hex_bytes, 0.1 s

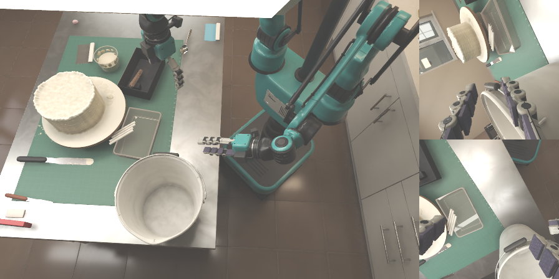R -135 694 547, 0 100 0, 67 0 -74, 116. L -13 856 379, -88 41 23, 35 90 -28, 38. Camera 1140, 0 91 43, 100 0 0

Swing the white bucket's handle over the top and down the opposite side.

8008008008008008000018248458D790E79E7ACAC6
